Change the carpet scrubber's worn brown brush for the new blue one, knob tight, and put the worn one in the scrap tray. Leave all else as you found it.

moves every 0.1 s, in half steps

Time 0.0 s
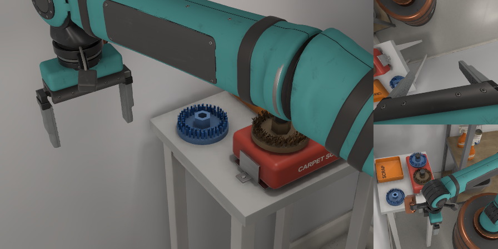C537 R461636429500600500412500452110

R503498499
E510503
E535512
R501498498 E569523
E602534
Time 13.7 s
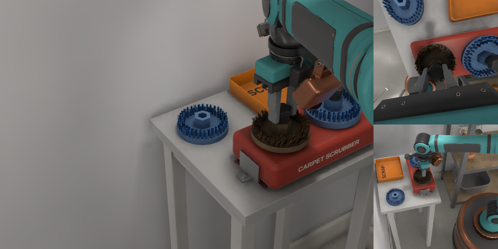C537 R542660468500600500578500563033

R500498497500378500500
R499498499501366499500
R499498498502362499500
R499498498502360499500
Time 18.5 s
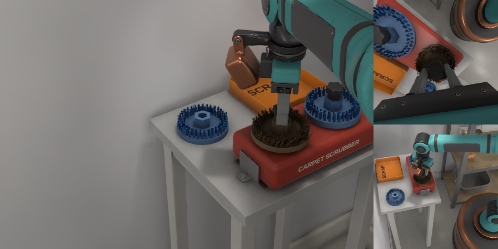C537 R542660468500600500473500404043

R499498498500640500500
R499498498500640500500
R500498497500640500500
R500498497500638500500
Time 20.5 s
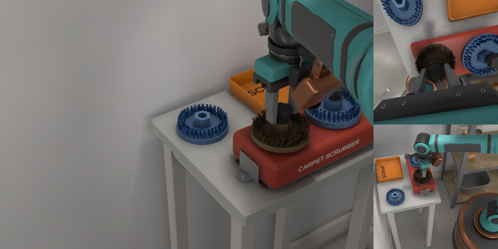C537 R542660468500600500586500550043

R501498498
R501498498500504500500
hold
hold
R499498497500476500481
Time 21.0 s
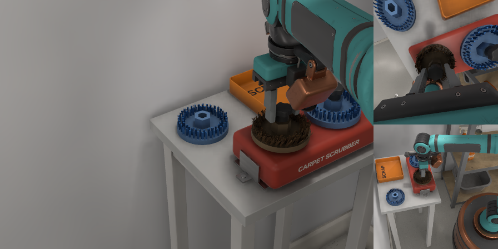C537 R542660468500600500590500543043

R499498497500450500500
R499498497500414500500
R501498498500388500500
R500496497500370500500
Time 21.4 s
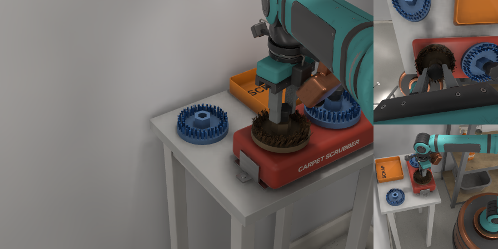C537 R542660468500600500567500574033

R500496497500362500500
R501496497500360500500
R501496497500360500500
R500496498500360500500
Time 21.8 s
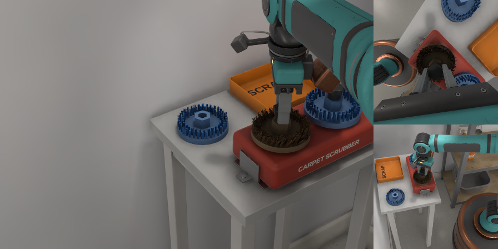C537 R542660468500600500495500600033

R500496496502360500500
R501496496502360500500
R499496497502360501500
R500496497500360500500
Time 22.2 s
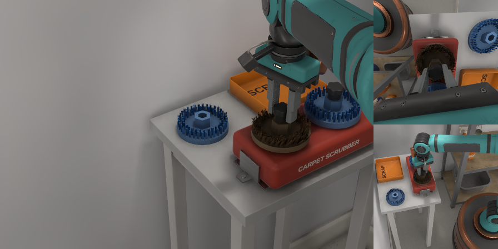C537 R542660468500600500425500566033

R500496497500360500500
R501496497500360500500
R501496496500360500500
R501496496502360500500
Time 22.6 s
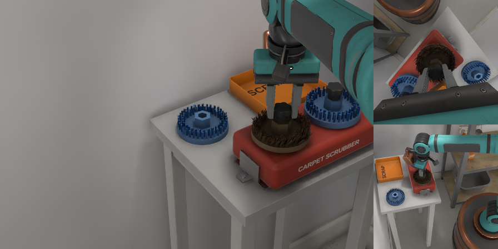C537 R542660468500600500400500493033

R500496496502360500500
R501496496500360500500
R502496496500360500500
R501494496500360500500
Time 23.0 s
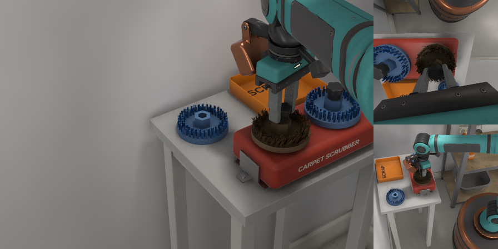C537 R542660468500600500435500424033

R502494496500360500500
R501494497500360500500
R501494497500362500500
R502494498500362500500
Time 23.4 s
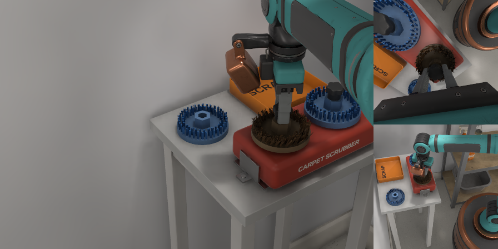C537 R542660468500600500509500400033

R502494496500360500500
R501494496500360500500
R502494496500360500500
R501494498500360500500
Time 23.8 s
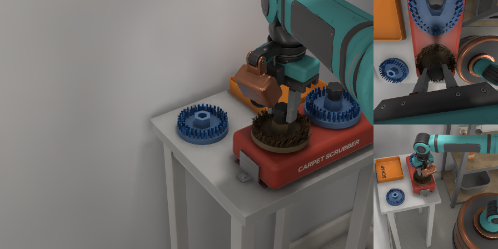C537 R542660468500600500571500429033

R500494497500368500500
R501494497500404500500
hold
R502494498500480500500
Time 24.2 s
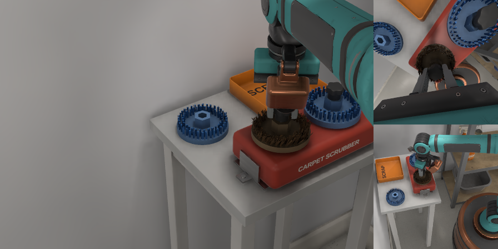C537 R542660468500600500600500491033

hold
hold
hold
R500498498
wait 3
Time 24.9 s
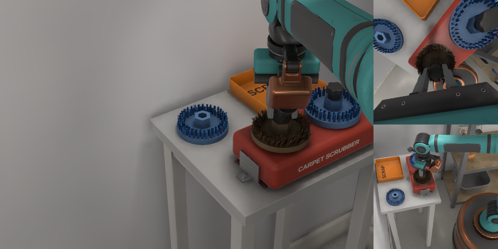C537 R542660468500600500600500494033

R500496498500524500510
R500494498500550500500
R502494498500588502500
R502496498500614502500
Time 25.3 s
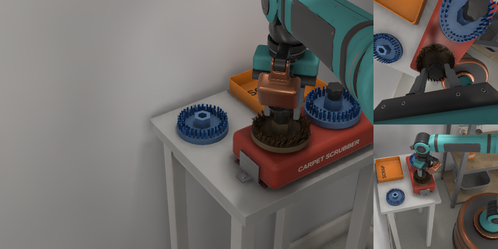C537 R542659468500600500596500472043

R501498498500632500500
R499498498500638500500
R499498498500640500500
R500498497500640500500
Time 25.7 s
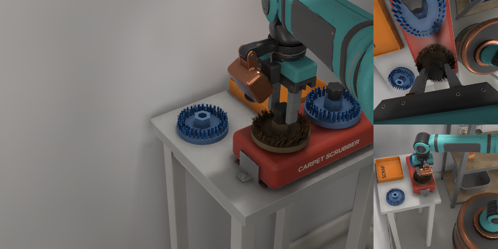C537 R542659468500600500541500409043

R499498497500642500500
R501498498500642500500
R500498498500642500500
R500498498500640500500
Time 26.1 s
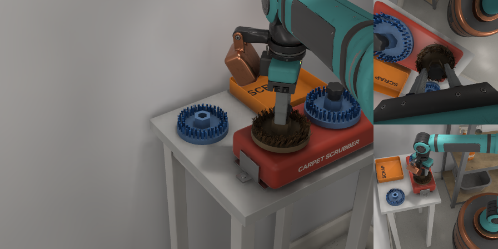C537 R542660468500600499463500407043

R499498498500640500500
R501498497500640500500
R500498497502640499500
R500498497501642498500
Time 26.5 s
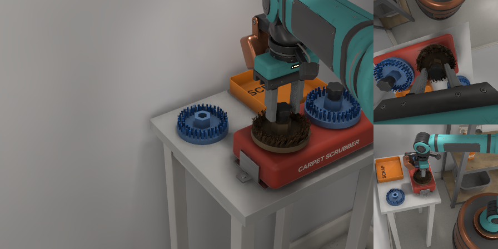C537 R542660468500600500408500462043

R499498497500642500500
R501498498500642500500
R500498498500640500500
R500498498500640500500
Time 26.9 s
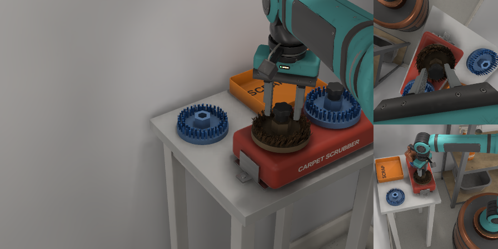C537 R542660468500600500408500540043

R499498498500640500500
R501498497500640500500
R500498497500642500500
R500498497500642500500
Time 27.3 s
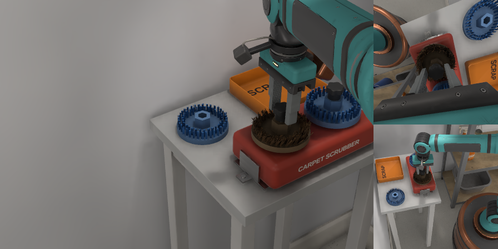C537 R542660468499600500465500594043

R499498497500642500500
R500498498500640500500
R500498498498640500500
R500498498498640500500
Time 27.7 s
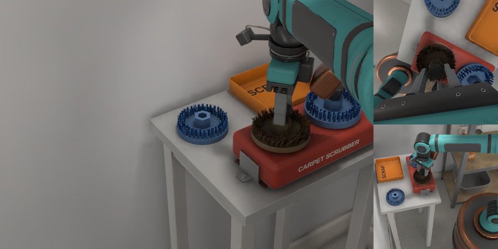C537 R542660468500600500543500590043

R499498498498640501500
R499498498500634500500
R500498497500596500500
R501498498500554500500
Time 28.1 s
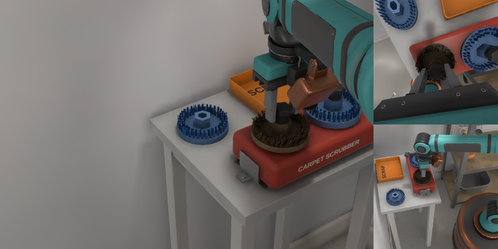C537 R542660468500600500590500543043

R501498498
hold
hold
hold
R501498498500476500481
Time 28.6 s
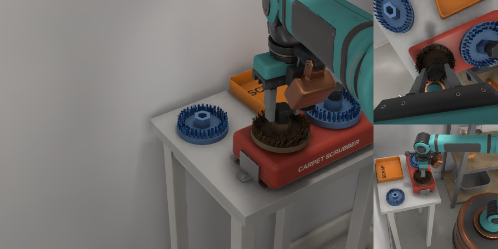C537 R542660468500600500592500539043

R501498498500450500500
R499498497500412500500
R501498498500386500500
R500496497500368500500
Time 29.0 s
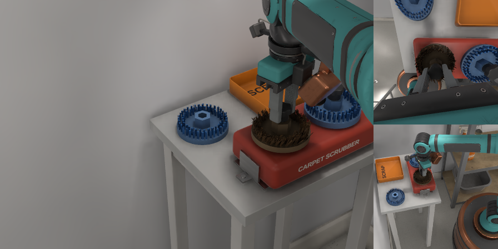C537 R542660468500600500570500571033

R500496497501362499500
R499496498502360499500
R499496498502360499500
R500496498502360500500
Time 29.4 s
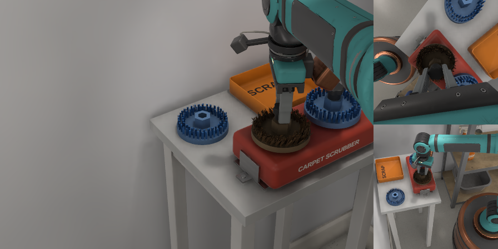C537 R542660468500600500489500599033

R500496498502358500500
R499496496502358500500
R500496496502358501500
R500496497502360501500
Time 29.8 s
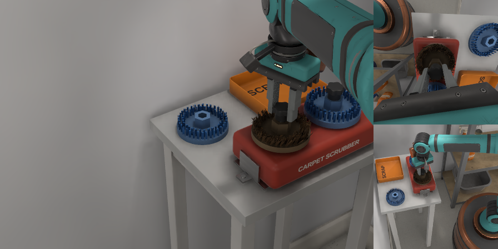C537 R542660468500600500421500561033

R499496496501360501500
R500496496501360502500
R500496496501358502500
R501496496500358500500
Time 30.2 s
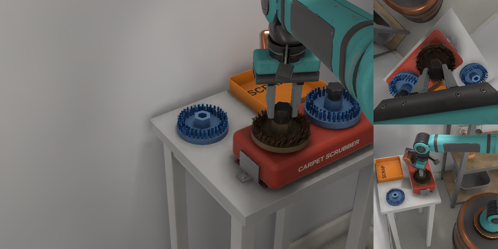C537 R542660468500600500401500486033

R500496496500358500500
R501496496500358500500
R502496496500360500500
R501494496500360500500
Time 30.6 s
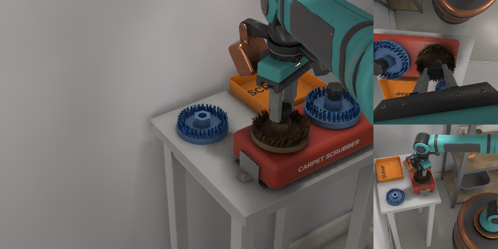C537 R542660468500600500441500419033

R502494496500360500500
R502494496500358500500
R503494497500358500500
R501494496500358500500
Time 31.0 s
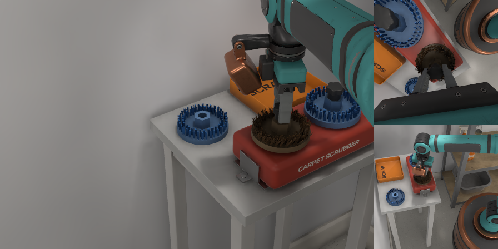C537 R542660468500600500518500402033

R502494496500360500500
R503494497500360500500
R502494496500360500500
R503494497500358500500
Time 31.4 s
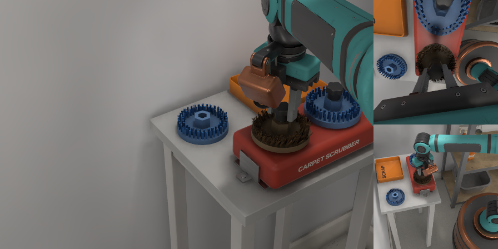C537 R542660468500600500583500444033

R502494499500366500500
R502494499500404500500
R501494498500446500500
hold
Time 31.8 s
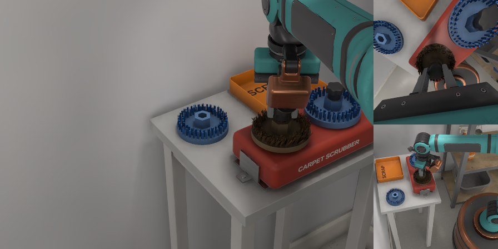C537 R542660468500600500600500493033

hold
hold
hold
R500498498
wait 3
R500496498500524500510
R502494498500550500500
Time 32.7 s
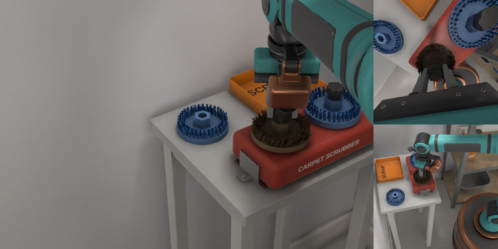C537 R542659468500600500599500488042

R502494498500584500500
R502496498500608500500
R499498498500622500500
R499498498500628500500
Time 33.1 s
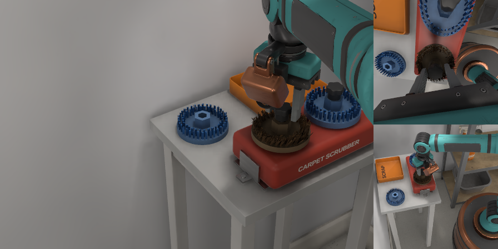C537 R542659468500600500576500435043

R499498498500630500500
R500498497500630500500
R501498498500630500500
R501498498502630501500
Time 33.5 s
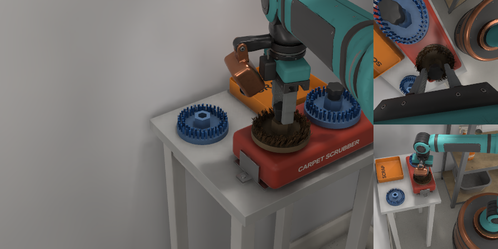C537 R542659468500600500512500401043

R500500498502630500500
R500500498500630500500
R500498498500630502500
R499498498500630500500
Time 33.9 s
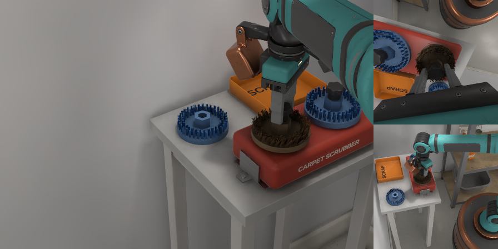C537 R542659468500600500442500419043

R501498497500630500500
R500498497500630500500
R500498497500630500500
R499498497500622500500
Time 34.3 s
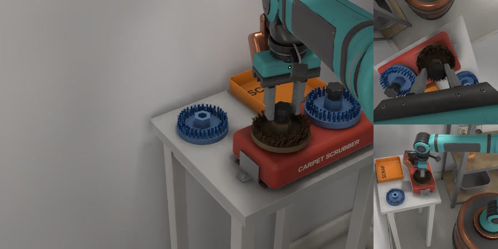C537 R542659468500600500402500480043

R499498498500588500500
hold
R500498498502518500500
hold
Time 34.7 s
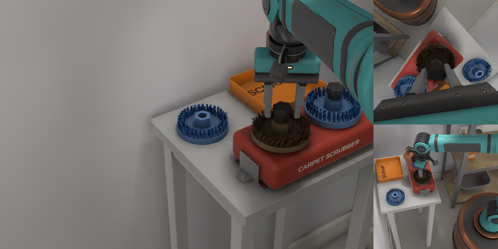C537 R542660468500600500400500509043

hold
hold
R500498498500500500481
hold
hold
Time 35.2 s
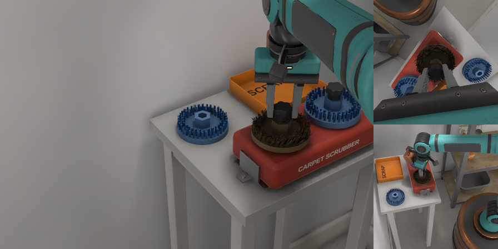C537 R542660468500600500400500510033

hold
R502498498500476500500
R502498498500434500500
R500496498500394500500
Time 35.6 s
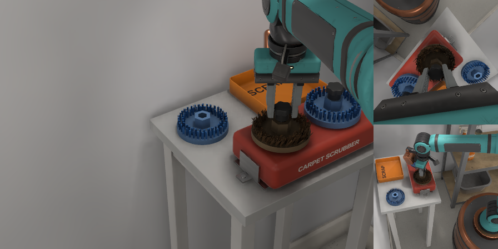C537 R542659468500600500400500498033

R500496498500370500500
R500496498500362500500
R501496498500362500500
R501496498501360498500
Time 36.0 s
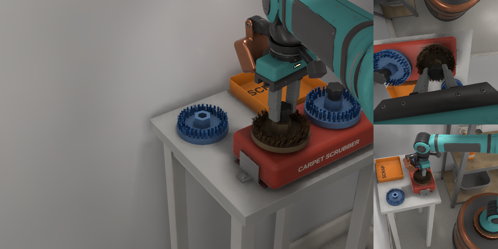C537 R542659468500600500428500430033

R500496497501360499500
R501496497502360499500
R499496498502362499500
R500496498502362500500
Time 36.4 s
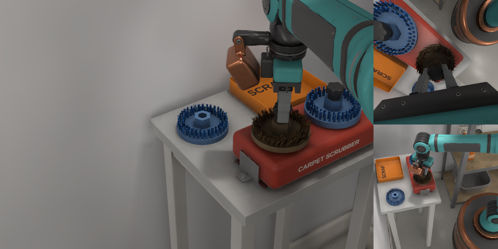C537 R542659468500600500499500400033

R500494498502360500500
R498494498502360500500
R499494497502360501500
R499494497502360501500
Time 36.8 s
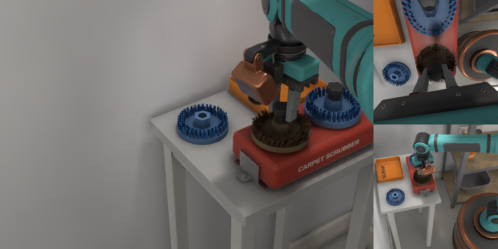C537 R542659468500600500571500429033

R500494497501360501500
R501498497500384500500
R500498496499426498500
hold
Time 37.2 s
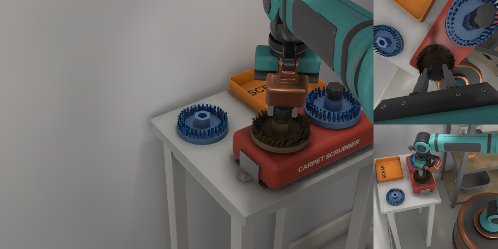C537 R542659468499600500599501490033

hold
hold
hold
R500468498500502500500
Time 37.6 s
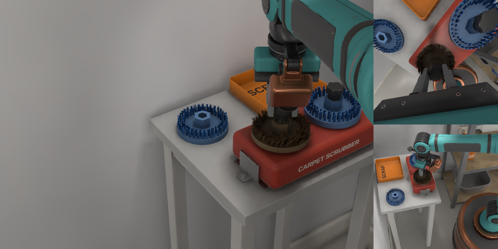C537 R542659468500600500600500494033

R496442504500512500500
R484432537500548500500
R469448572500590500500
R457470603500620500500
